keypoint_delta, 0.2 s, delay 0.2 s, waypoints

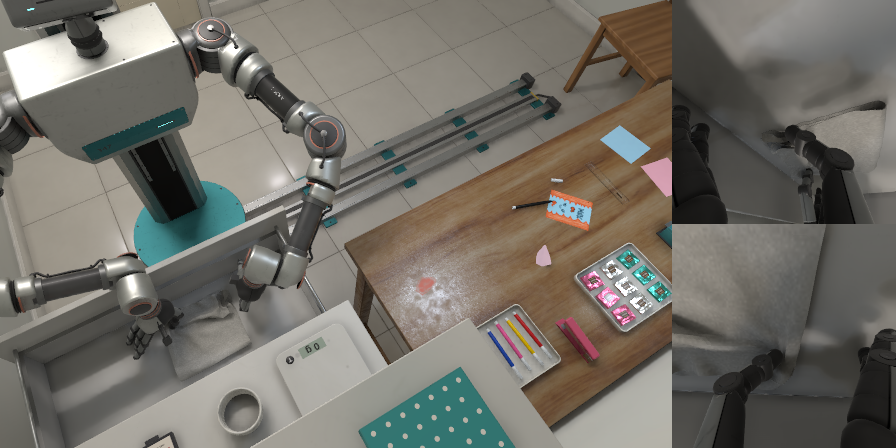R -441 1238 373, 1 100 -2, -79 -1 -61, 82, tips 0 -10 145, 23 100 132, 0 89 139, -23 99 132. L -243 1214 451, -33 94 0, -2 0 -100, 83, tips 0 10 145, 23 -100 131, 0 -90 139, -23 -99 132. Base. Camera 1857, 1 87 49, 100 -1 0

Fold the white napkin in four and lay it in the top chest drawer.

R499503500503501502496500497t500499501i500503497m500500500r500500501 L495498491501501505499500496t500500500i500500500m500500500r500494495 B500500500
